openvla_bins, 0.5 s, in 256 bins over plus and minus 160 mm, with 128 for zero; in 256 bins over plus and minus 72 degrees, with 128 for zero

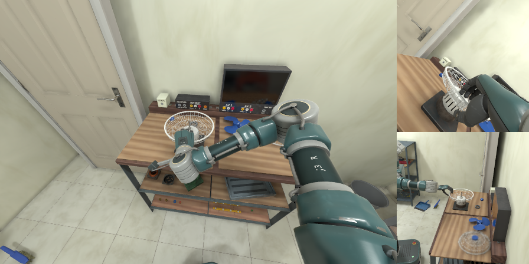R -71 50 603, 1 23 97, -17 -96 23, 36, tips 15 21 125, 21 72 125, 4 73 125, -12 73 121, -27 75 109. Base. Camera 593, 0 -74 -67

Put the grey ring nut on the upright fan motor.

129 93 83 128 128 128 97 128 128 128 128 128 128 128 128 128 128 128 128 128 128 128 128 128 128
